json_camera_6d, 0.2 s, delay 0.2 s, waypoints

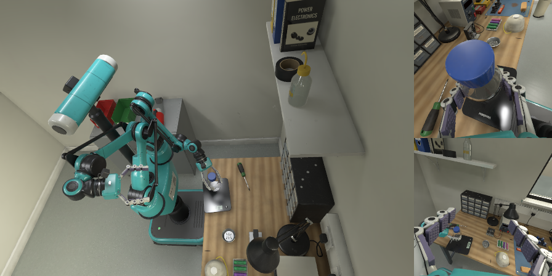R -222 173 875, 97 -4 24, 17 82 -55, 116. L 45 272 1355, 46 88 11, -86 47 -18, 66. Camera 2245, -16 -58 -80
{"right": {"position": [-0.222, 0.173, 0.875], "rotation": [0.168, -0.573, -0.802, 0.171, 0.818, -0.549], "gripper": 0.116}, "left": {"position": [0.045, 0.272, 1.355], "rotation": [0.205, 0.010, -0.979, -0.863, 0.473, -0.176], "gripper": 0.066}}

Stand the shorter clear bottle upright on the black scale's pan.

{"right": {"position": [-0.216, 0.199, 0.911], "rotation": [0.168, -0.574, -0.802, 0.171, 0.818, -0.549], "gripper": 0.116}, "left": {"position": [0.052, 0.298, 1.389], "rotation": [0.205, 0.011, -0.979, -0.863, 0.473, -0.176], "gripper": 0.055}}
